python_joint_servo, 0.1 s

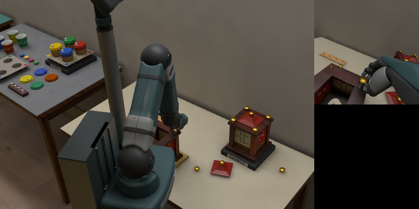R joints -87 40 127 -30 36, 55 508 188, -34 20 -92, 51 86 0, 18, tips 14 30 124, 24 64 125, 5 62 123. Torso joints 753. Base. Camera 430 -855 1361, -26 77 -59, 96 27 -7
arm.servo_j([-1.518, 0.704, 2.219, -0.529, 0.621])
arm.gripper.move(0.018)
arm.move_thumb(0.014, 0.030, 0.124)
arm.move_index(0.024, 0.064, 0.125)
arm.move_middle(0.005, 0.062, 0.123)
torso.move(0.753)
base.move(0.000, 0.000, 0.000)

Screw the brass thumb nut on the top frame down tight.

arm.servo_j([-1.529, 0.688, 2.170, -0.406, 0.415])
arm.gripper.move(0.025)
arm.move_thumb(0.014, 0.026, 0.124)
arm.move_index(0.024, 0.069, 0.125)
arm.move_middle(0.005, 0.067, 0.124)
